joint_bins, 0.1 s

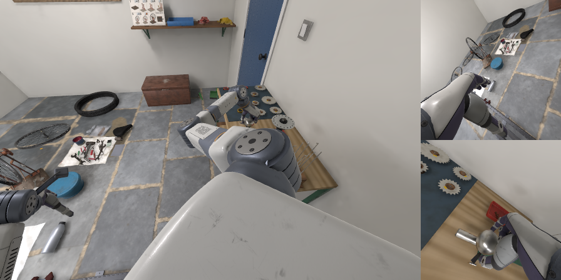R joints 56 21 93 82 -85 -72 52, 191 -745 101, 1 1 -100, -87 -48 -1, 41, tips 15 9 124, 14 86 125, 6 43 68, -10 41 60, -22 39 55. L joints 47 15 -49 91 17 -87 48, 623 50 143, 0 0 -100, -100 0 0, 96, tips 15 12 123, 21 -106 124, 4 -106 125, -13 -107 122, -28 -104 102. Torso joints 773. Base. Head -61 49. Camera 88 -68 662, 32 -58 -75, -88 -48 0

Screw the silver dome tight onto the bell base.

116 124 127 142 169 128 77 110 128 128 128 128 128 128 128 128 129 128 128 128 128 128 129 128 128 128 128 128 128 128 255 128 128 128 128 128 128 128 128 128 128 128 128 128 128 128 128 128 128 128 128 128
